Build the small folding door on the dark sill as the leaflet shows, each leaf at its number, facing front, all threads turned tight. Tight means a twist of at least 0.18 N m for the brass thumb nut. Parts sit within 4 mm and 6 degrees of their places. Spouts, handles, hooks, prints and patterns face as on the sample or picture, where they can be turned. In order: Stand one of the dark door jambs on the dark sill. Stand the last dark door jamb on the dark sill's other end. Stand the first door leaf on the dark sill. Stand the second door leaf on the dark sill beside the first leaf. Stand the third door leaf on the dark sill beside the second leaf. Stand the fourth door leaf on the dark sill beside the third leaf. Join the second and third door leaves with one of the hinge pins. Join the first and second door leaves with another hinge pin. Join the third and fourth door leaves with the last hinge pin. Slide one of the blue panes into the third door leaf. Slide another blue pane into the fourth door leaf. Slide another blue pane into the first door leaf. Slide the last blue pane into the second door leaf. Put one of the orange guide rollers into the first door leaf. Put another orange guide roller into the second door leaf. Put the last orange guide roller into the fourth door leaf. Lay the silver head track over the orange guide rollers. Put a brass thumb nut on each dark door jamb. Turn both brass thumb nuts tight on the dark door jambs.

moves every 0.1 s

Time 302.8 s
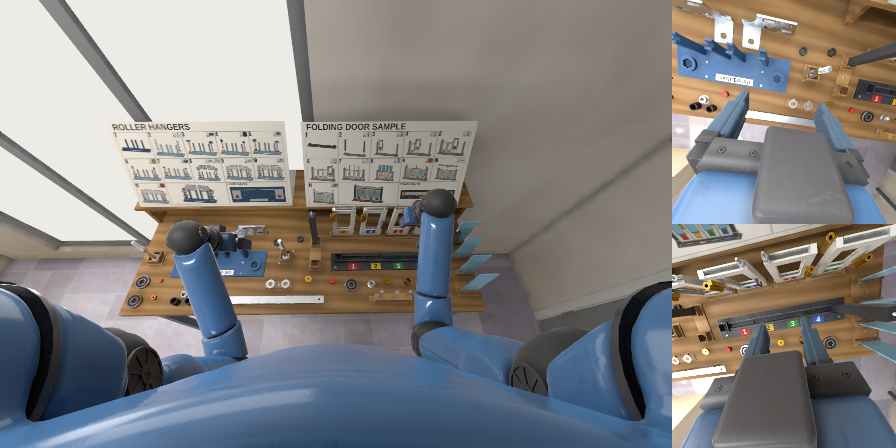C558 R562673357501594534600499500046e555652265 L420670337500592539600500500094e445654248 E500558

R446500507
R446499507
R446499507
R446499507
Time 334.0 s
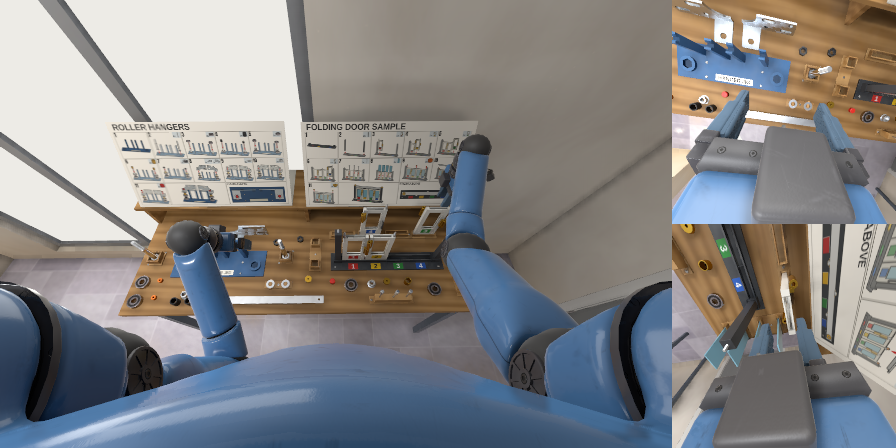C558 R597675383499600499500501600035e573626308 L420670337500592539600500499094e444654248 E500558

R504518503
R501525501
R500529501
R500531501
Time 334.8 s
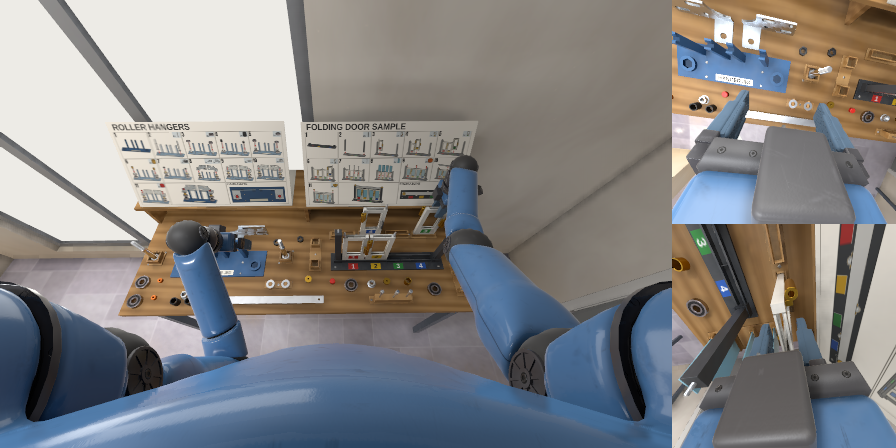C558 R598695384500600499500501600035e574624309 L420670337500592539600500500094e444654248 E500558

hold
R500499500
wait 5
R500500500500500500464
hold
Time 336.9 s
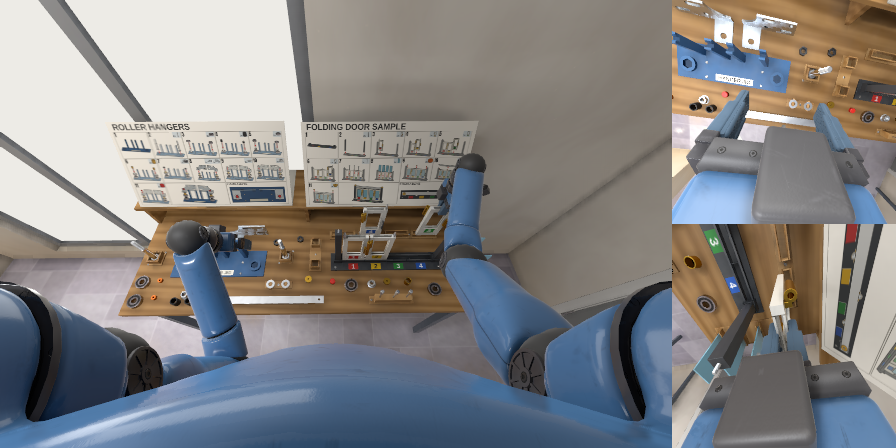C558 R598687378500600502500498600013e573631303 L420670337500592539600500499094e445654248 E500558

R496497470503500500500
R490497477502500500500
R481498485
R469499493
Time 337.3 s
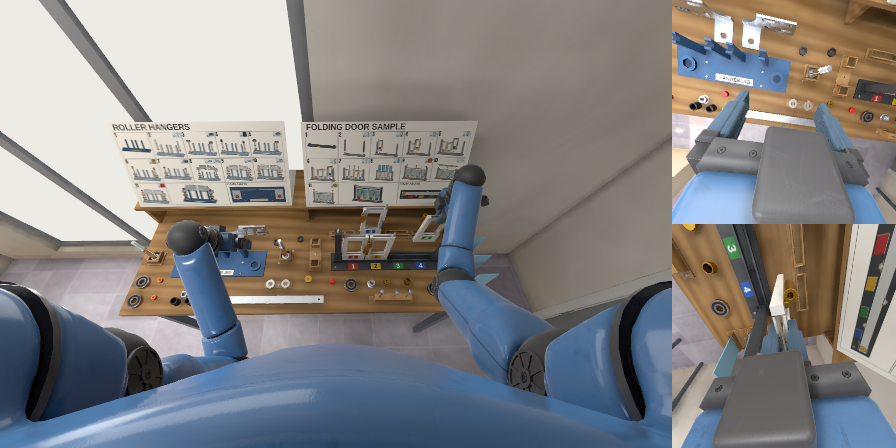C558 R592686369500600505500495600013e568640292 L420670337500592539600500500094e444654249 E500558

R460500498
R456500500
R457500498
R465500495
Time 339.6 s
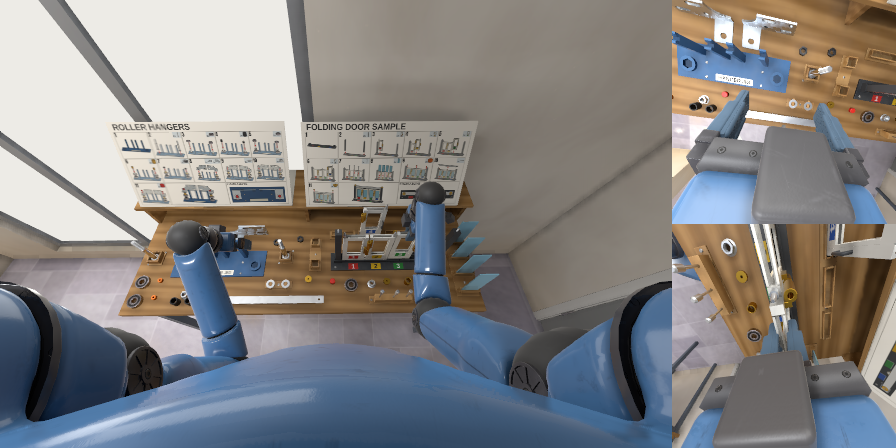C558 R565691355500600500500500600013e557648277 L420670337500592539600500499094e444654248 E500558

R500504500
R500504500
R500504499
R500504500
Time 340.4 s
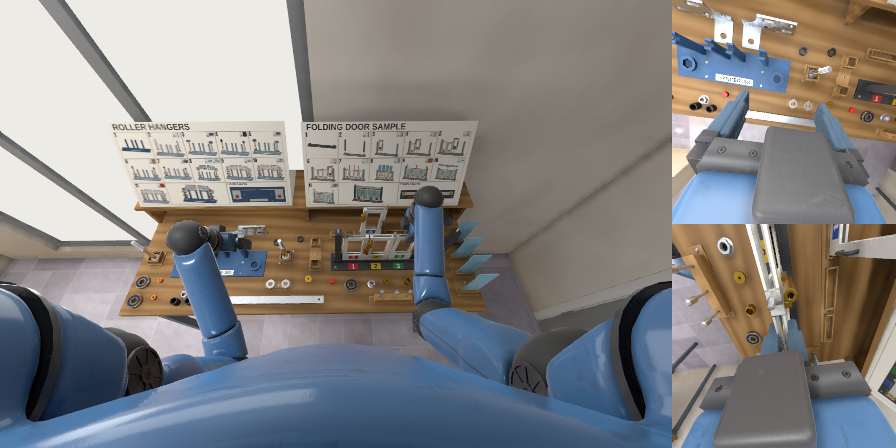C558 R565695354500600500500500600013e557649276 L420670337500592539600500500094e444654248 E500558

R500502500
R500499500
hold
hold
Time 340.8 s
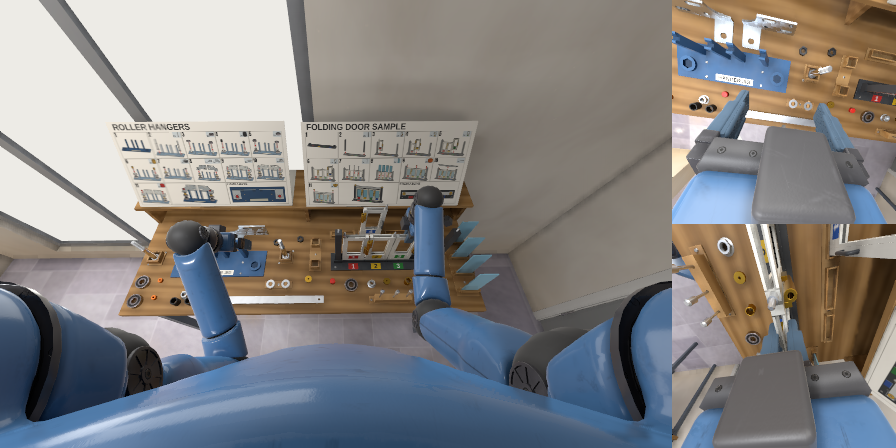C558 R565695355500600500500500600013e557649276 L420670337500592539600500500094e445654248 E500558

hold
hold
hold
R500499499501500500522
hold
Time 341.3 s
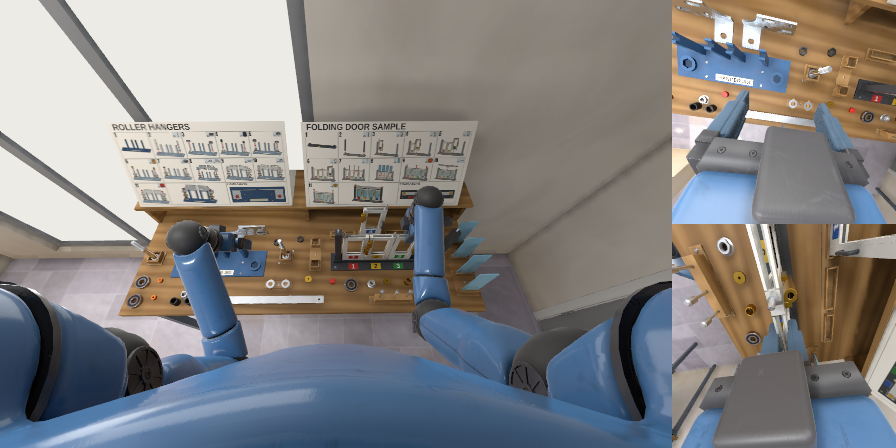C558 R565695355500600500500500600013e557649276 L420670337500592539600500500094e445654248 E500558

R500500500500500500500
hold
hold
hold
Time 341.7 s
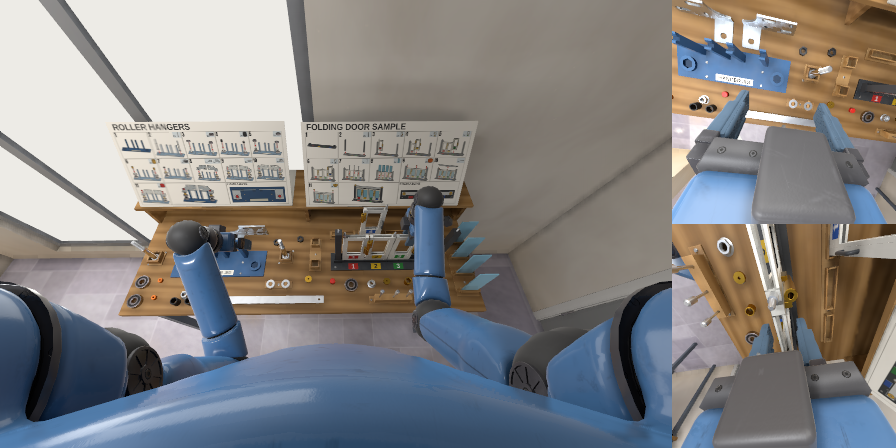C558 R565695355500600500500500600035e557649276 L420670337500592539600500500094e445654248 E500558

R500498500
R500493500
R500487500
R500480500
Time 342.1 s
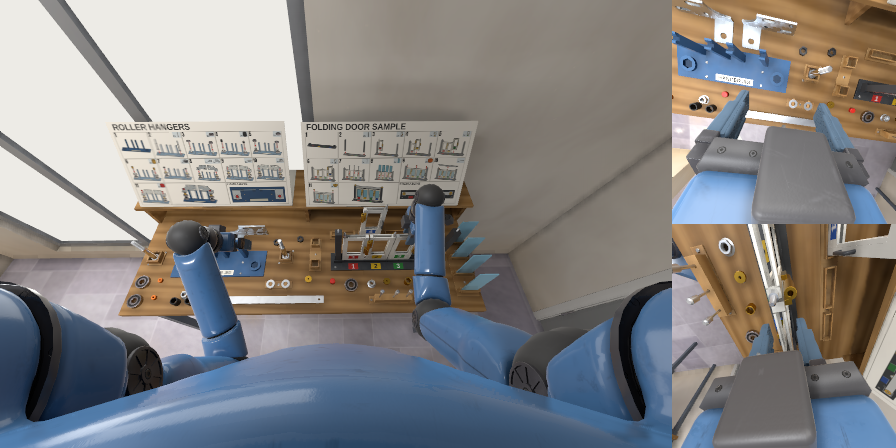C558 R565692355500600500500500600035e557649277 L420670337500592539600500500094e445654248 E500558

R498476502
R494480506
R489486511
R482492519
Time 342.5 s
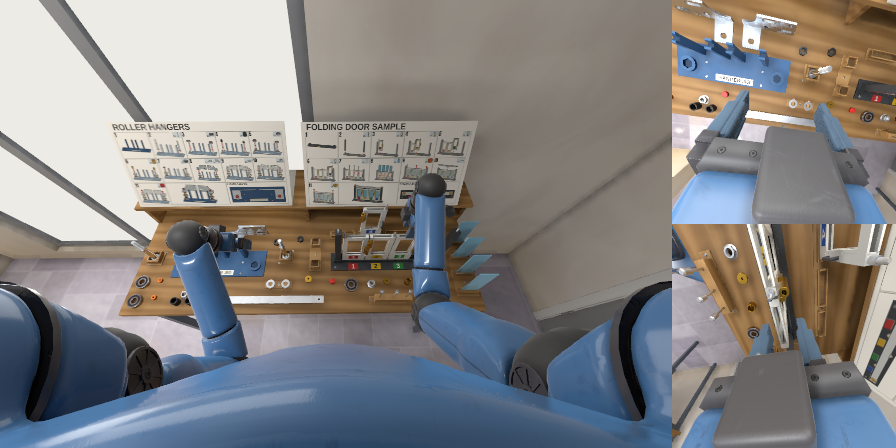C558 R563683357500600500500500600035e556647281 L420670337500592539600500500094e444654248 E500558

R476494527
R470495532
R467495535
R468494535
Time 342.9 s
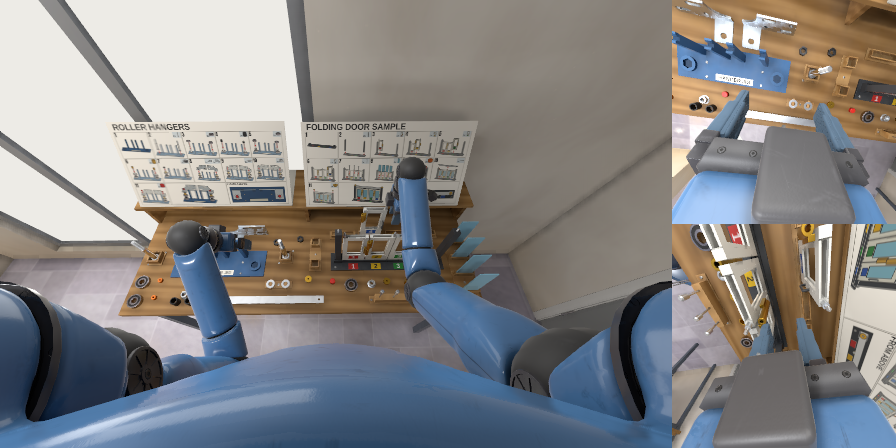C558 R550681371500600500500500600035e552641293 L420670337500592539600500500094e444654248 E500558

R471495532
R476499525
R483505518
R490513511
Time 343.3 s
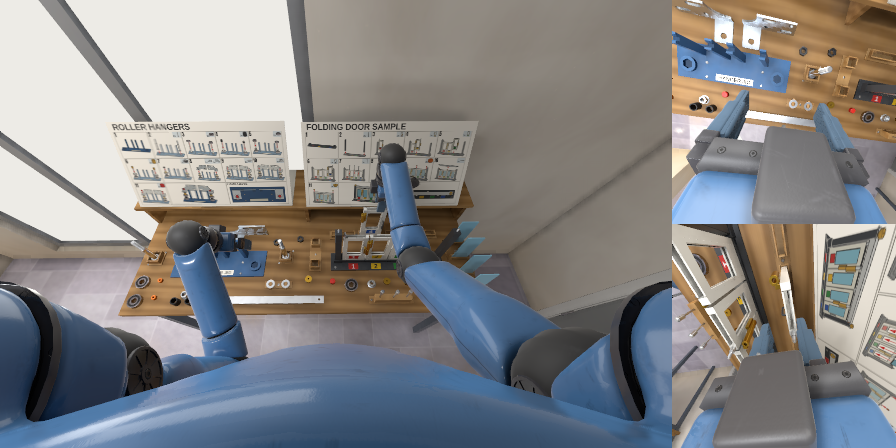C558 R540681382500600500500500600035e548633304 L420670337500592539600500500094e445654248 E500558

R496521506
R499526503
R500526502
R500520501
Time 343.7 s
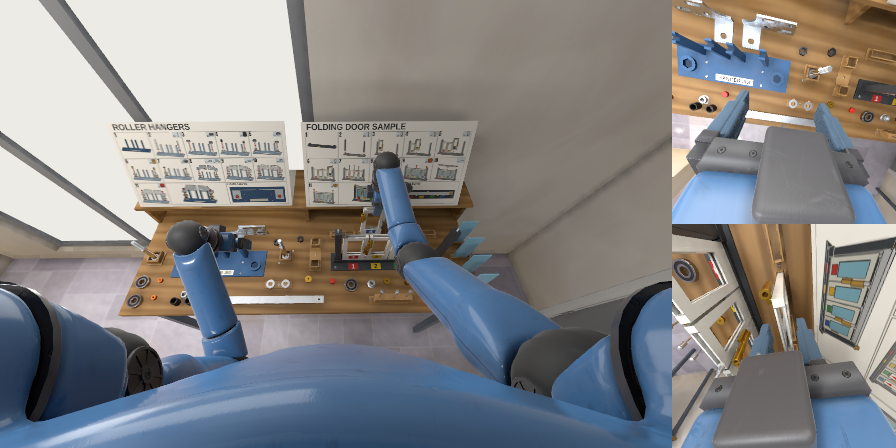C558 R538692384500600500500500600035e547631305 L420670337500592539600500500094e444654248 E500558

R500512500
R500505499
hold
hold
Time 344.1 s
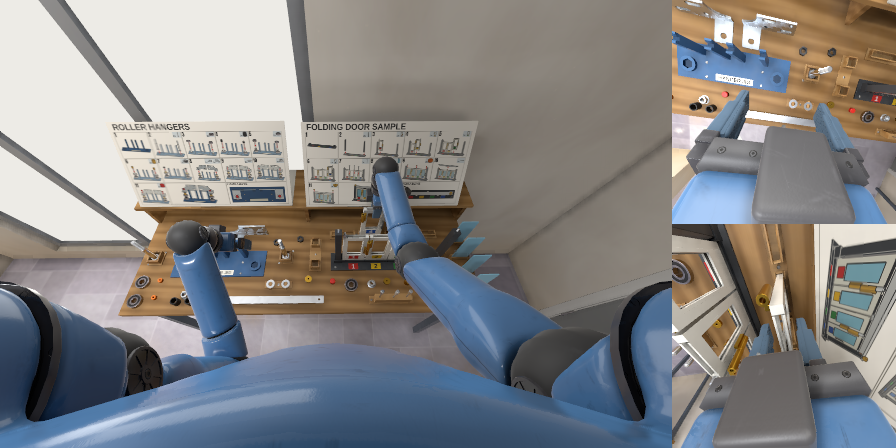C558 R539695384500600500500500600035e547632305 L420670337500592539600500500094e445654248 E500558

hold
R500500500
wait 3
R500499500500500500464
hold
hold
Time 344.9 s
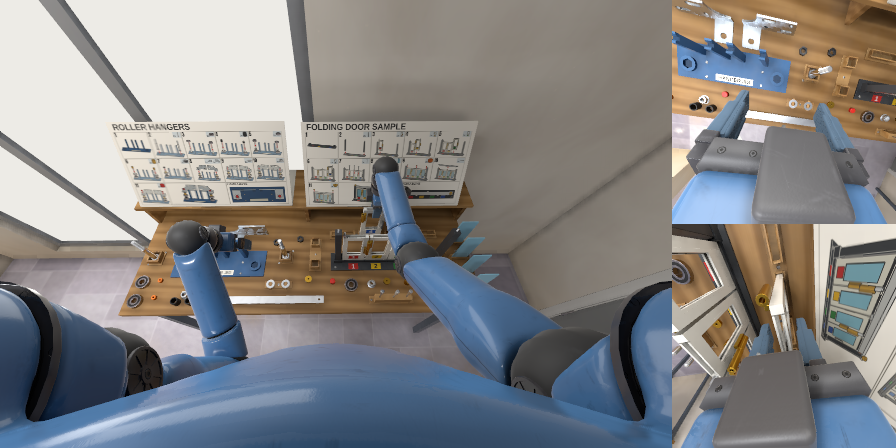C558 R538695385500600500500500600030e547631305 L420670337500592539600500500094e445654248 E500558

hold
hold
hold
R500497500
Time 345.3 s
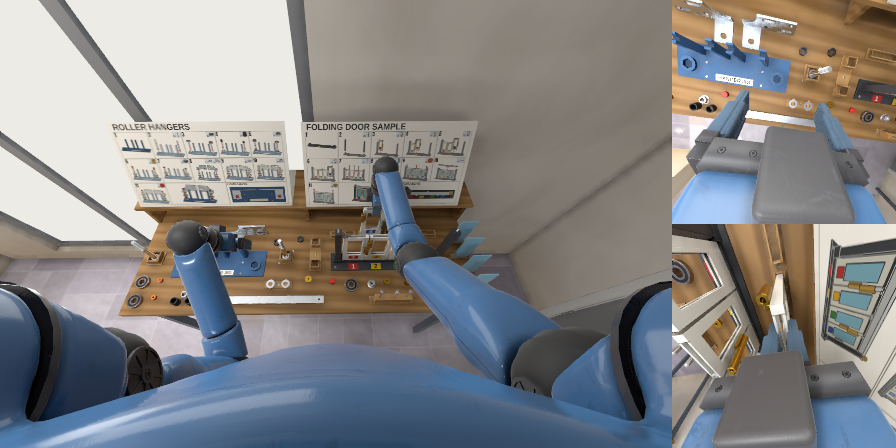C558 R538695385500600500500500600013e547631305 L420670337500592539600500500094e445654248 E500558

R500492500
R500486499
R500481498
R500480493
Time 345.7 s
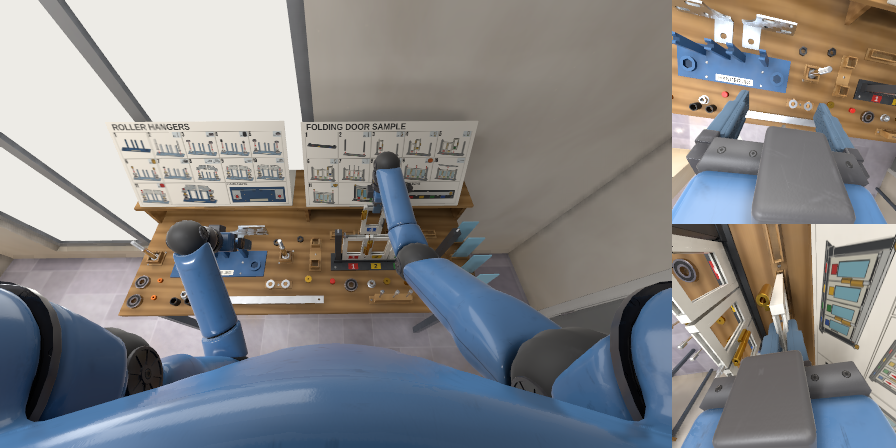C558 R538689384500600500500500600013e547632304 L420670337500592539600500500094e444654248 E500558

R500483485502500500500
R501488476503500500500
R502488470503500500500
R506488472502500500500
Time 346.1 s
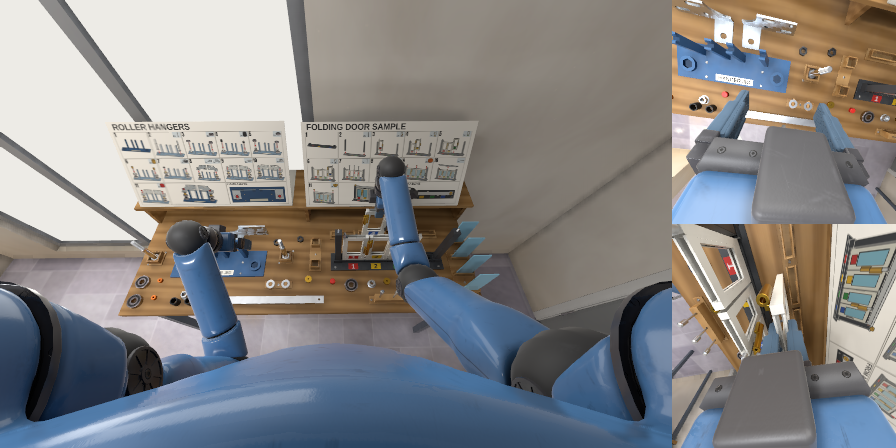C558 R539683373500600505500495600013e548640294 L420670337500592539600500499094e445654248 E500558

R512490479502500500500
R522493488502500500500
R534495495502500500500
R543496499502500500500
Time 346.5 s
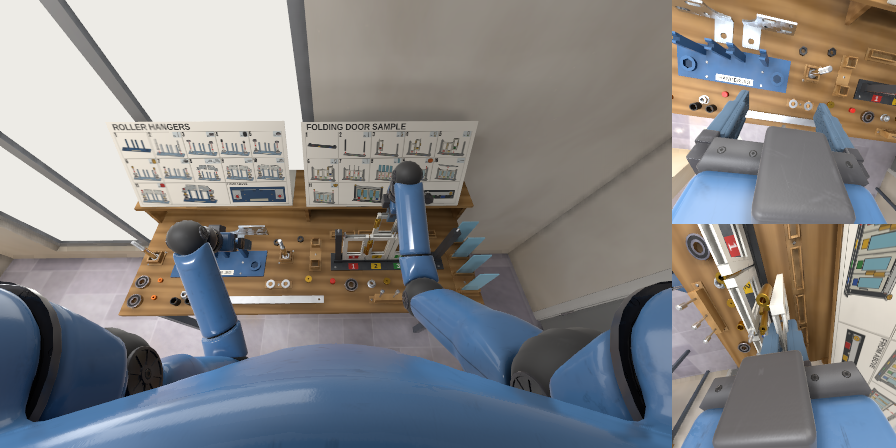C558 R551680369500600508500492600013e552644288 L420670337500592539600500499094e445654248 E500558

R548495500502500500500
R551495499502500500500
R551494498503500500500
R549494498503500500500
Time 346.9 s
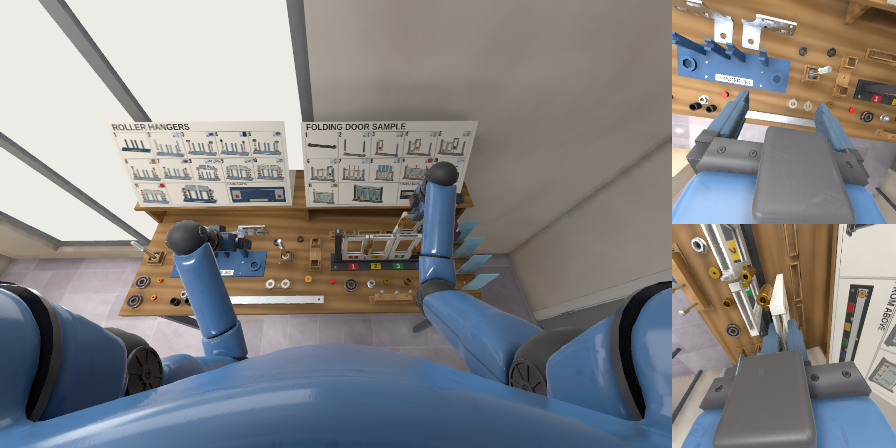C558 R570679368499599511500489599013e559644286 L420670337500592539600500499094e444654248 E500558

R545494499502500500500
R538495497502500499500
R528497491
R516498484501500500500
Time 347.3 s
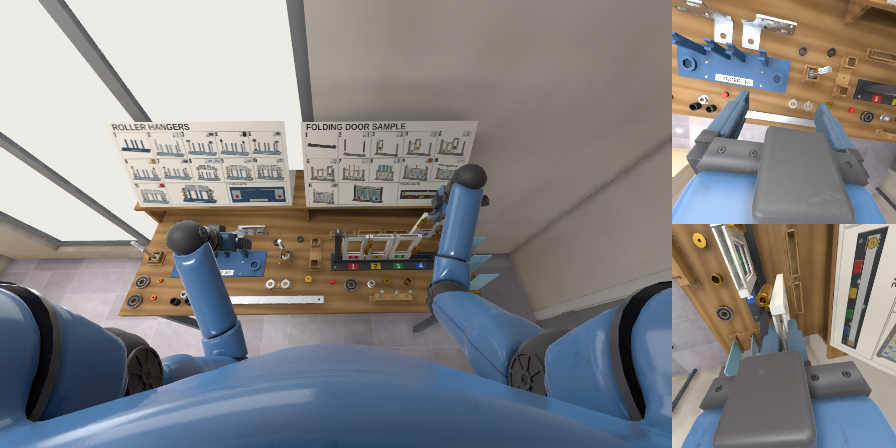C558 R588677365500599514500486599013e565644285 L420670337500592539600500499094e444654248 E500558

R508498478
R503498475
R500499474
R499501479
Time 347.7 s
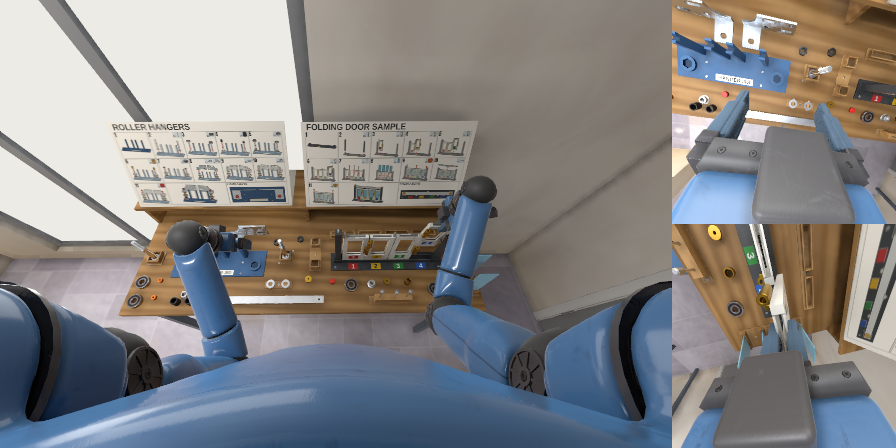C558 R589677355500599514500486599013e565648278 L420670337500592539600500499094e445654248 E500558

R500503488499501500500
R500509495497501500500
R499516500496500500500
R498518503496500500500
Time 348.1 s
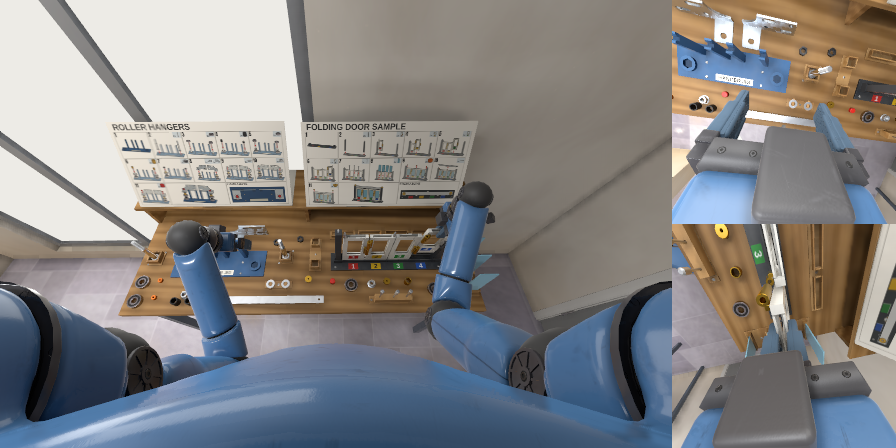C558 R589682353500600509500491600013e564648275 L420670337500592539600500500094e444654248 E500558

R499518504495500500500
R499515503494500500500
R499511503494500500500
R499506501496500500500
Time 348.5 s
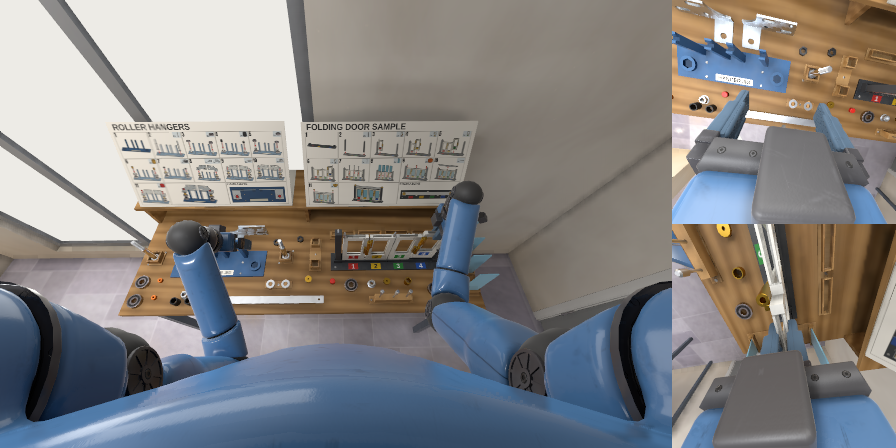C558 R588689354500600501500499600013e564647279 L420670337500592539600500500094e444654248 E500558

R500502500
hold
hold
hold
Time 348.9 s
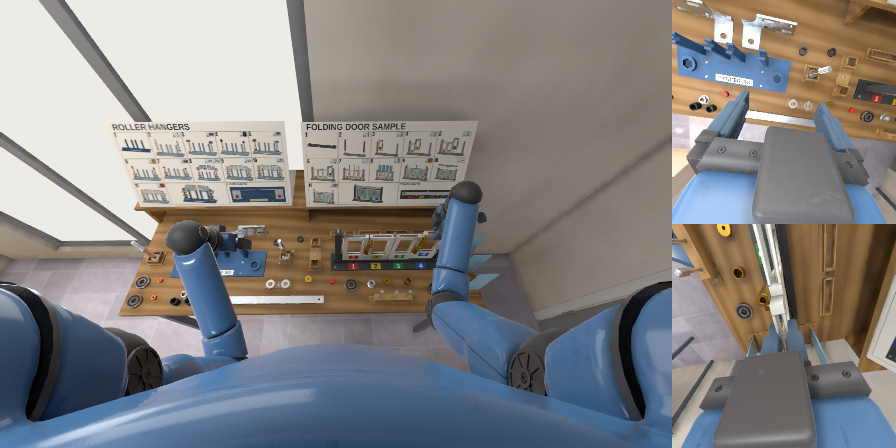C558 R588689354500600500500500600013e564647280 L420670337500592539600500500094e444654248 E500558

hold
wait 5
R500499500
R501501501499499499500
R501503501
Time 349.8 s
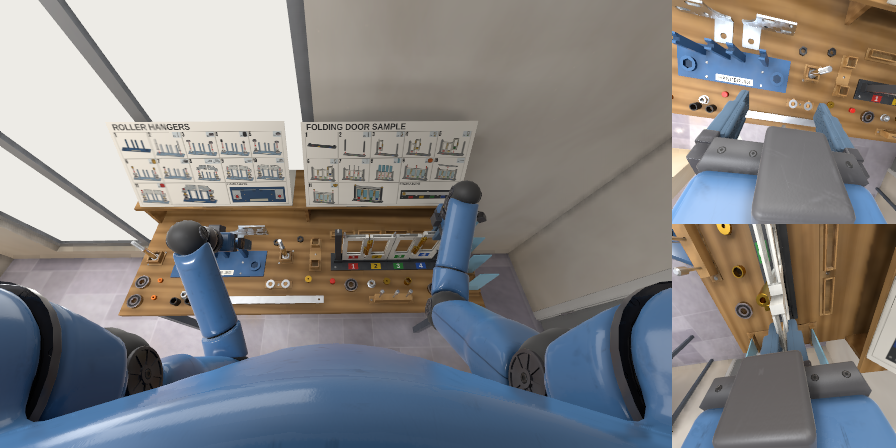C558 R589690355500600499499501600013e564646280 L420670337500592539600500500094e444654248 E500558

R500504500
R500504499
R500504499
R500503499
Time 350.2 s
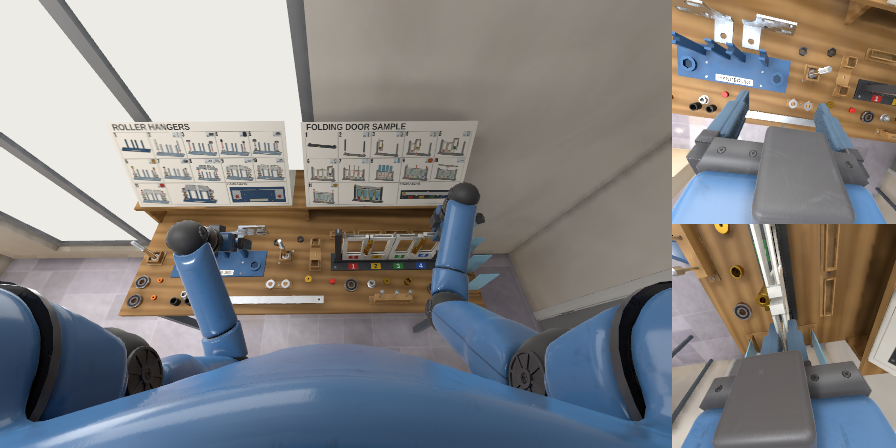C558 R589692355500600500500500600013e564647280 L420670337500592539600500500094e444654248 E500558

R500504499
R500504500
R500503500
R500503500
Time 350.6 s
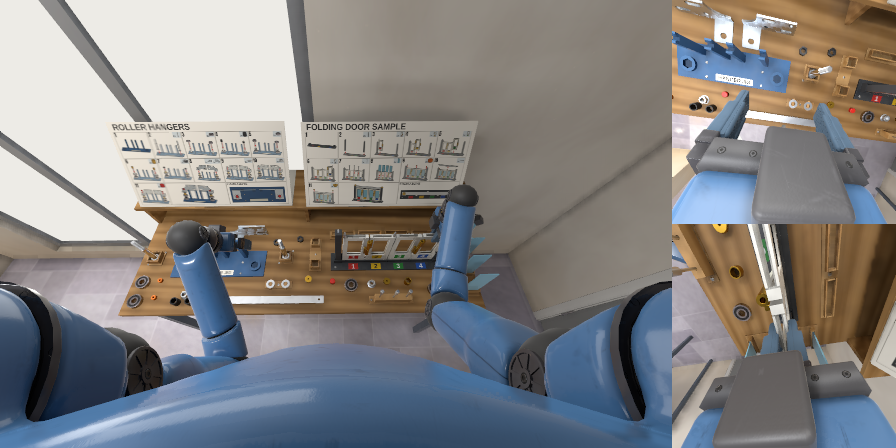C558 R589694355500600499499501600013e564647280 L420670337500592539600500500094e444654248 E500558

R500503499
R500502499
hold
hold
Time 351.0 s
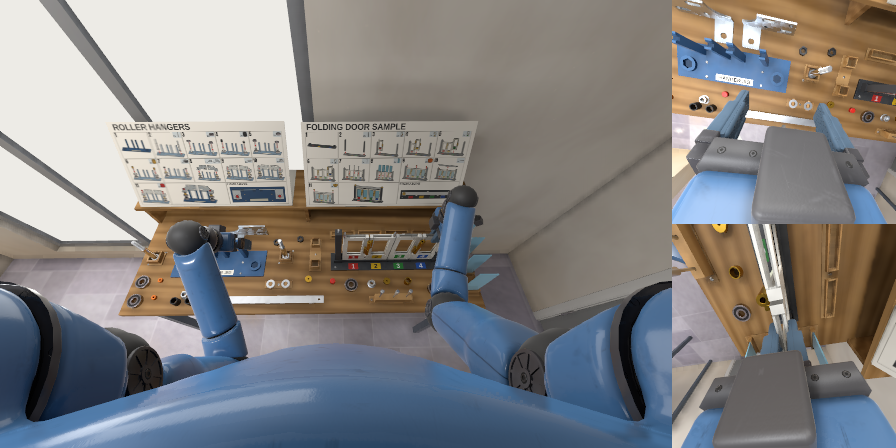C558 R589695355500600500499500600013e564647280 L420670337500592539600500500094e445654249 E500558

hold
R500499500
hold
hold
hold
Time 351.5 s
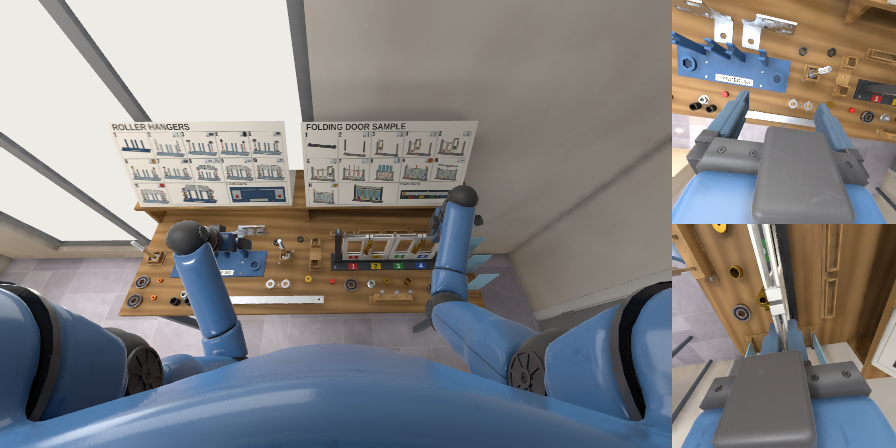C558 R589694355500600499500501600013e564647279 L420670337500592539600500500094e444654248 E500558

R500500500500500500522 L500499499500500500460
L500499500500500500460
L500500500500500500460
hold
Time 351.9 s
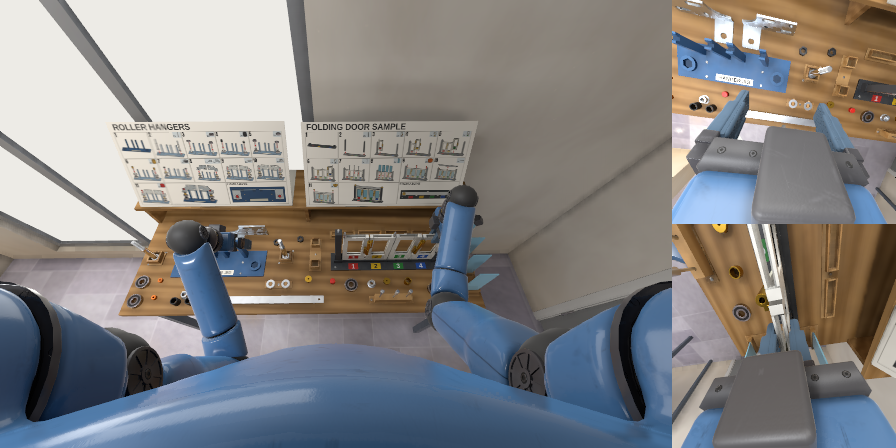C558 R589695355500600500500500600026e564647280 L420670337500592539600500500094e444654249 E500558

hold
L500500500500500500460
L500499500500500500461
hold
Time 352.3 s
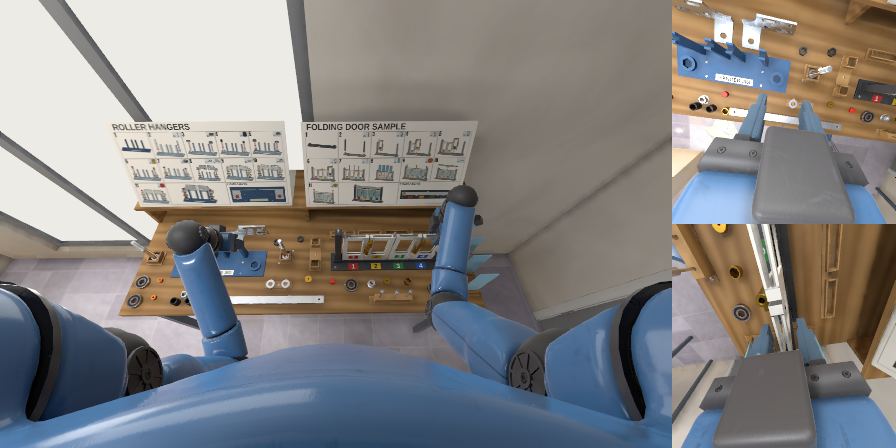C558 R589695355500600499500501600035e564647280 L420670337500592539600500500040e444654248 E500558

hold
hold
L500500500
R500496499 L502503499499500500500
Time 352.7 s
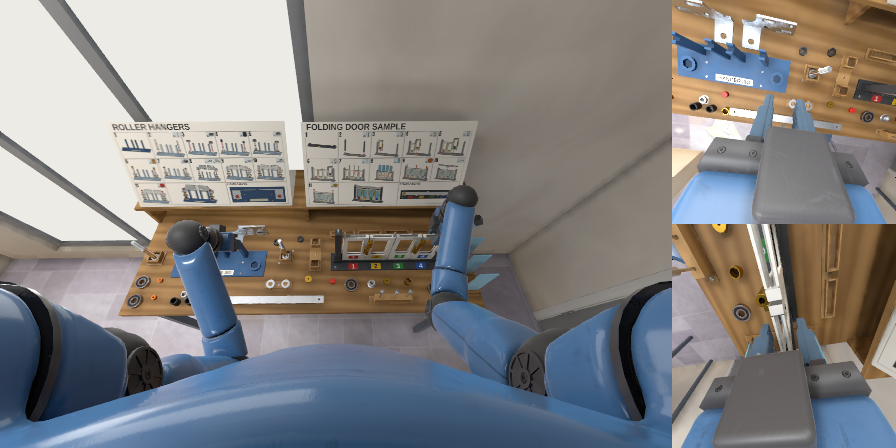C558 R589694355500600499500501600035e564647280 L420670337500592539600500500030e444654248 E500558

R499491499 L505508499498500500500
R499482499 L511516500497500500500
R499474500 L517524500494500500500
R494476499501500500500 L522532499492500500500
